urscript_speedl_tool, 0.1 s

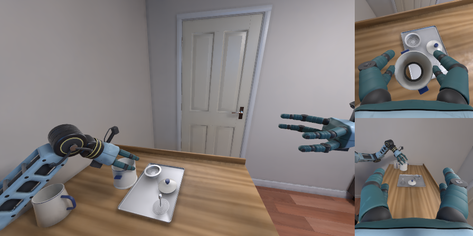R 340 140 338, -94 7 32, 32 -11 94, 112, tips 19 -66 131, 19 66 131, -19 66 131, -19 -66 131. L -207 304 428, 33 71 62, 88 0 -47, 75, tips 19 46 131, 19 -45 131, -19 -48 131, -19 48 131. Base. Head 2 17. Camera 502, 0 29 96, 100 0 0

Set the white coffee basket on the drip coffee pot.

speedl(in_tool([0.000, 0.000, 0.000, 0.00, 0.00, 0.00]), a=5) # right
rq_move(0) # right
set_thumb([0.000, 0.000, 0.000]) # right
set_index([0.000, 0.000, 0.000]) # right
set_middle([0.000, 0.000, 0.000]) # right
set_ring([0.000, 0.000, 0.000]) # right
speedl(in_tool([-0.007, -0.077, -0.058, 0.49, 0.00, -0.51]), a=5) # left
rq_move(84) # left
set_thumb([0.000, 0.000, 0.000]) # left
set_index([0.000, 0.000, 0.000]) # left
set_middle([0.000, 0.000, 0.000]) # left
set_ring([0.000, 0.000, 0.000]) # left
set_base([0.000, 0.000, 0.00])
set_head([0.00, 0.00])
